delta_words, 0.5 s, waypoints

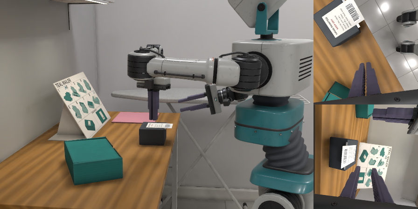R 111 352 1589, -96 24 14, -24 -97 3, 30. L -14 365 1434, -1 100 1, 87 1 -49, 5. Base. Camera 519, 0 21 98, 100 0 0

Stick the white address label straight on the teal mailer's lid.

R left 1 down 1 away 2 tipaway 0 L left 1 down 2 away 2 tipaway 0 open 3 B490500507
